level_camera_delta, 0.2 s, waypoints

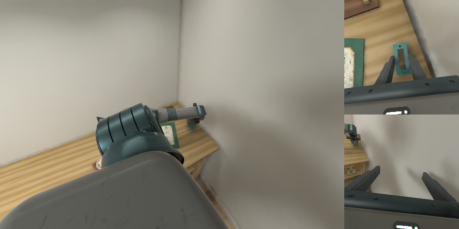R 491 208 -17, 31 57 76, 94 -31 -15, 128. L 158 812 671, -9 93 36, 96 -2 29, 41. Base. Head 66 46. Camera 849, 0 72 69, 100 0 0

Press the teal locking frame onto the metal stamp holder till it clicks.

R500500500500500500500 L461454439495466477490 B500500500 E499500
